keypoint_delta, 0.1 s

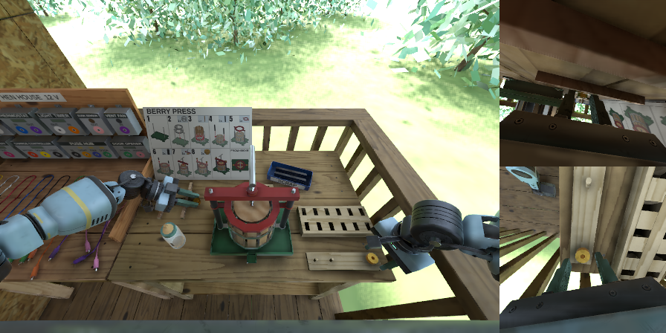R 357 539 146, 0 100 0, -32 0 95, 45. L -201 570 343, 82 57 8, -10 0 99, 27. Base. Head 0 48. Camera 587, 0 75 67, 100 0 0

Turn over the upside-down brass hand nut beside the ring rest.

L500500500503500473497500526 B500500500
